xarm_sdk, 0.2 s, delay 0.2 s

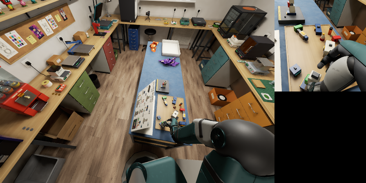R 236 409 922, -32 35 -88, 89 43 -15, 23, tips 15 21 125, 15 74 126, 6 43 74. Base. Head 77 55. Camera -44 243 1684, 13 56 -82, 98 -22 0
arm.set_servo_cartesian([235.9, 409.0, 922.1, -170.3, -26.4, 111.4])
arm.set_gripper_position(204)
arm.move_thumb(14.8, 20.6, 124.5)
arm.move_index(15.3, 73.9, 125.6)
arm.move_middle(6.0, 43.3, 74.4)
base.move(0.0, 0.0, 0.0)
head.move(77.3, 55.0)

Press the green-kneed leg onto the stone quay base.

arm.set_servo_cartesian([235.4, 409.8, 903.5, -168.9, -27.1, 109.2])
arm.set_gripper_position(206)
arm.move_thumb(14.7, 20.7, 124.5)
arm.move_index(15.2, 74.4, 125.5)
arm.move_middle(5.7, 43.5, 73.9)
